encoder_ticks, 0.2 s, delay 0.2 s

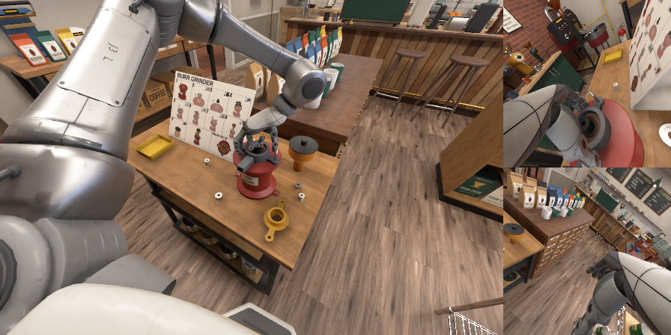R joints 16 106 31 109 -75 94 -150, 406 -389 444, 0 0 -100, 100 0 0, 104, tips 9 -10 133, 25 112 135, 7 113 135, -11 113 131. L joints 113 47 -118 90 -64 99 -9, 544 205 177, 0 0 -100, 53 -85 0, 92, tips 10 3 134, 26 -105 136, 7 -105 135, -11 -43 71. Torso joints 646. Base. Head 25 45. Camera 128 32 546, 64 30 -71, 42 -91 0
2226,3259,2402,3283,1196,3114,344,104,9,-10,133,25,112,135,7,113,135,-11,113,131,3335,2581,710,3068,1325,3169,1950,92,10,3,134,26,-105,136,7,-105,135,-11,-43,71,646,0,0,2048,2330,2564

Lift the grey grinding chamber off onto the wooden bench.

2226,3259,2402,3283,1196,3114,344,104,9,-10,133,25,112,135,7,113,135,-11,113,131,3335,2583,710,3071,1325,3169,1951,85,11,-1,134,26,-101,136,7,-101,135,-11,-43,70,646,0,0,2048,2330,2564
